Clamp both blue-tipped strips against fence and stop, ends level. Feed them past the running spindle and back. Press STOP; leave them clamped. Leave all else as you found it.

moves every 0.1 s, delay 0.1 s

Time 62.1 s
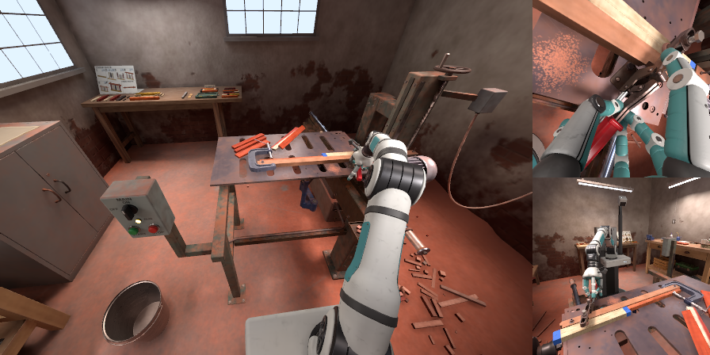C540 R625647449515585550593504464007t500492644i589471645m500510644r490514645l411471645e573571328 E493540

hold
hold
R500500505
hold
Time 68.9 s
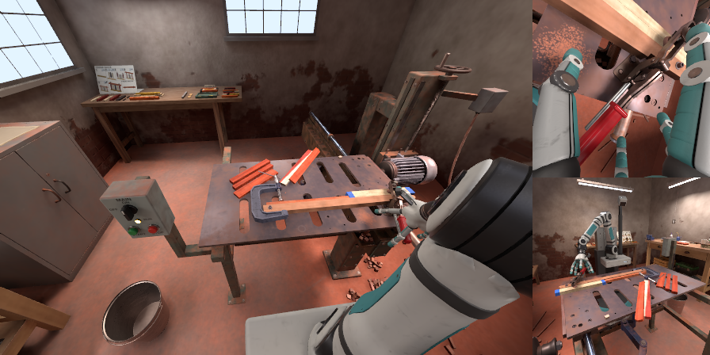C540 R635646360515585550593504464150t500407646i612464629m544560653r452566649l389464630e558537275 E493540

R499474499500499498500t500502501m507509496r496505498
R490468504499499498500t500503501m506508496
R475468512499498498500
R461473520499497497500
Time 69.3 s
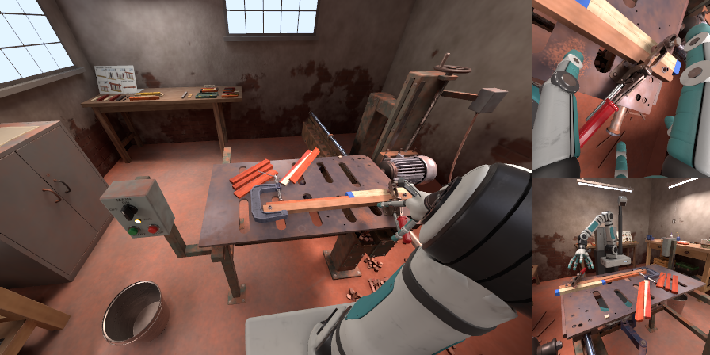C540 R632634361517585550594502465158t500409647i612464629m551570648r447573646l389464630e553536272 E493540

R452481523499496497500
R449488524499496497500
R447493523499495497500
R446497521500495497500
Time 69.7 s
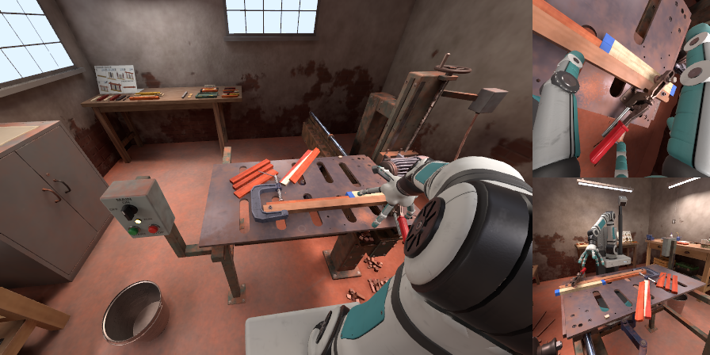C540 R609627372519585549596495472158t500410647i612464629m553572647r447573647l389464630e544535264 E493540

R445498519500494498500
R444500517499494498500
R444501516499493497500
R444503514499492497500
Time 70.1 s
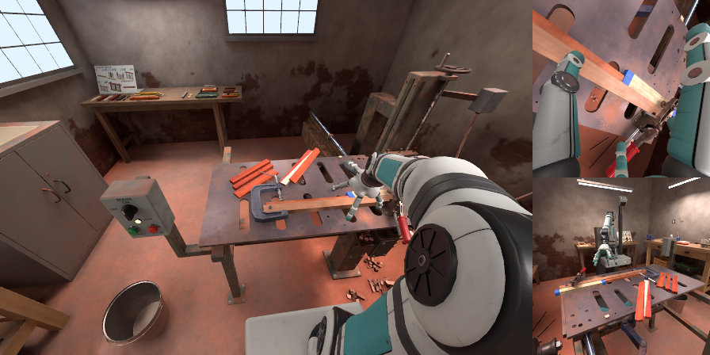C540 R585627380519585550598490480158t500410647i612464629m553572647r447573647l389464630e542535260 E493540

R443503511499492498500
R443503509499491498500
R443503506499490497500
R443504503499490496500
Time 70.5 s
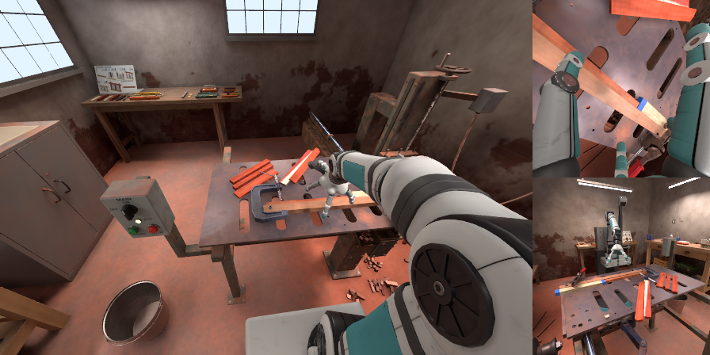C540 R560628384517585551599485493158t500410647i612464629m553572647r447573647l389464630e543535259 E493540

R442504500499489496500
R442504497499488497500
R443504493499487497500
R444504490499486496500
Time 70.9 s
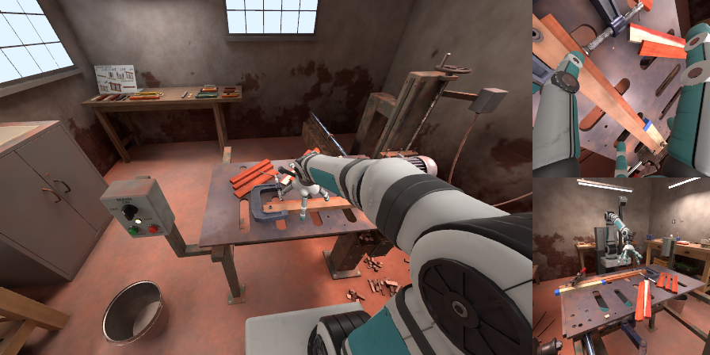C540 R534630383513584552597478510158t500410647i612464629m553572647r447573647l389464630e545535260 E493540

R445504486499485496500
R446503483500485496500
R447503479500484495500
R448503475500483495500
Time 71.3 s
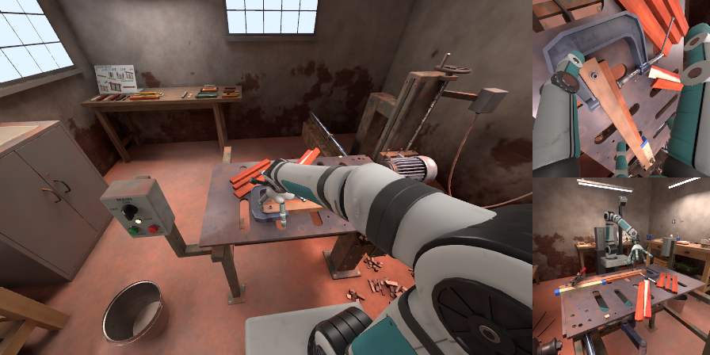C540 R510632376508584554590471531158t500410647i612464629m553572647r447573647l389464630e546535260 E493540

R450502472500482495500
R452501469500482495500
R454501466501482495500
R456502463501481495500
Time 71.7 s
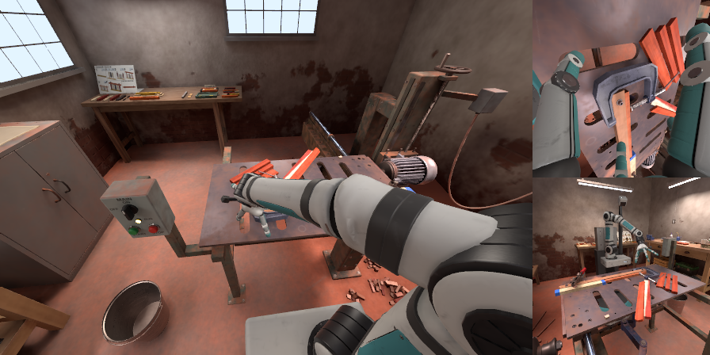C540 R489633363501582557576463553158t500410647i612464629m553572647r447573647l389464630e548535259 E493540

R458501461502481495500
R459501460502481495500
R460501459502481495500
R461500458503481495500
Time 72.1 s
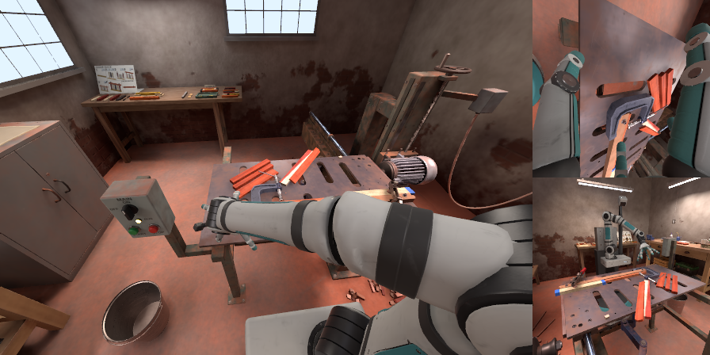C540 R470633346492580559555455570158t500410647i612464629m553572647r447573647l389464630e550535259 E493540

R462500457504481495500
R462500457504481496500
R462500457505482496500
R462499458506482496500
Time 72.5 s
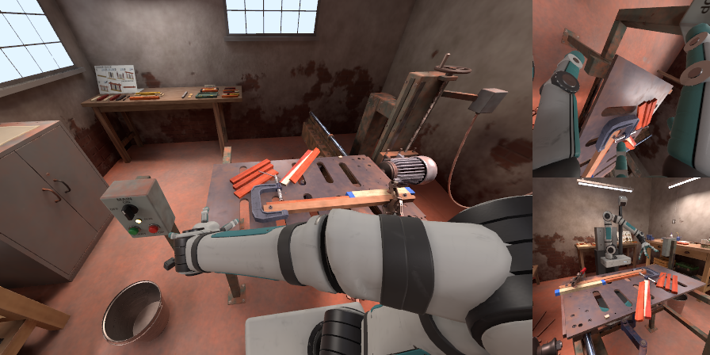C540 R453633327481577561531446578158t500410647i612464629m553572647r447573647l389464630e549535262 E493540

R460500459506482496500
R458500461507482497500
R456500464507483498500
R454499469508484498500
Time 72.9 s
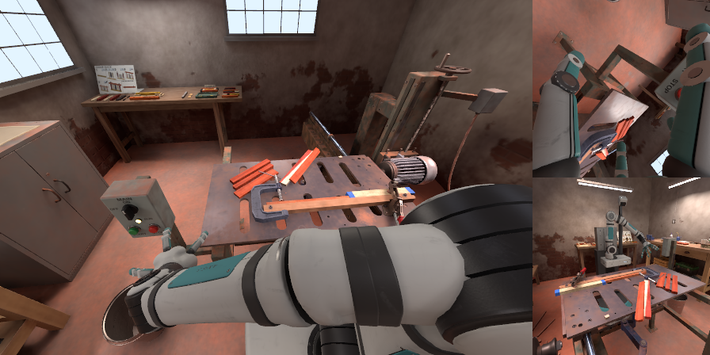C540 R434633310469571563507436576158t500410647i612464629m553572647r447573647l389464630e540535264 E493540

R451500475509486499500
R452501484509488500500
R456501494508490500500
R465501502506492501500
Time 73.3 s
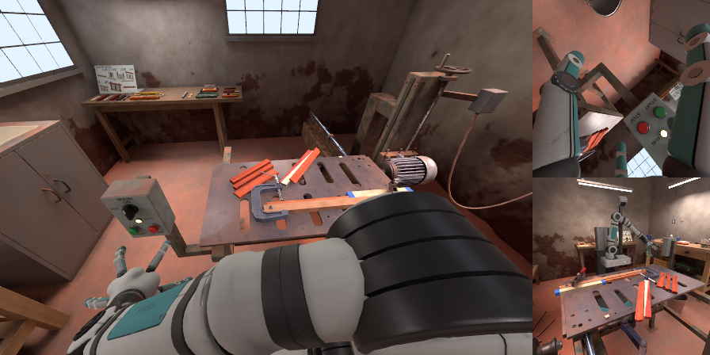C540 R416633303460564565494427568158t500410647i612464629m553572647r447573647l389464630e528536264 E493540

R476501506504495501500
R487500507503497501500
R495499504
hold
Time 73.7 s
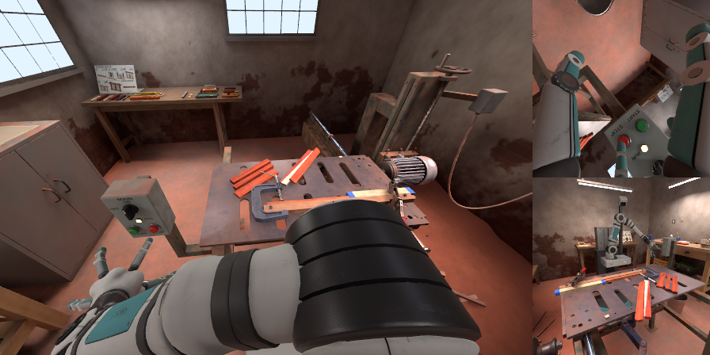C540 R406634305455560566490423563158t500410647i612464629m553572647r447573647l389464630e519538264 E493540

hold
hold
hold
R502499501
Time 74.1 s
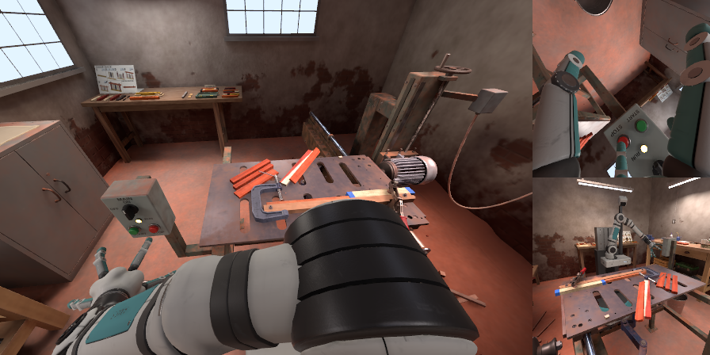C540 R406634305455560566490423563158t500410647i612464629m553572647r447573647l389464630e519539264 E493540

hold
R502499501
hold
hold
